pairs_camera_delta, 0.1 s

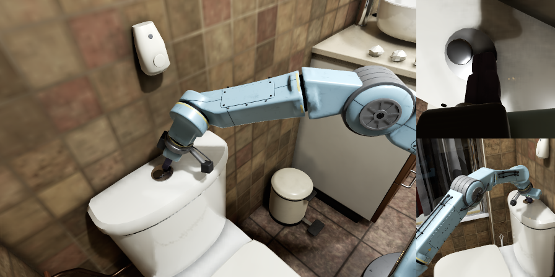R -109 67 656, -41 61 68, 24 -64 73, 0. Base. Camera 1255, -9 -76 -65

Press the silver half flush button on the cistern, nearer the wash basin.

position x=+1 y=+13 z=+11 rotation rx=-0.2 ry=+0.6 rz=-0.6 grip=+1 | base forward=+0 left=+0 turn_left=+0.0
